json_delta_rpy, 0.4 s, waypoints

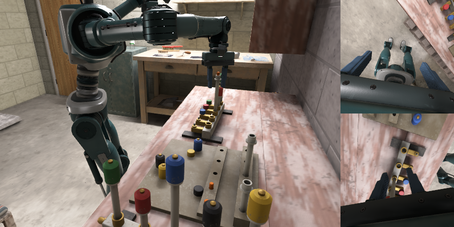R 475 -330 211, -1 -8 -100, -100 10 0, 41. L 301 59 389, 0 0 -100, 0 -100 0, 110. Base. Camera 96 -1094 458, 23 89 -40, 97 -25 0

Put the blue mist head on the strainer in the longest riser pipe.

{"right": {"position": {"x": -87.0, "y": -97.0, "z": -94.9}, "rotation": {"roll": 4.2, "pitch": -0.3, "yaw": -3.1}, "grip": 0.41}, "left": {"position": {"x": 0.2, "y": 0.3, "z": 0.3}}, "base": {"forward": 0.1, "left": 0.0, "turn_left": 0.0}}
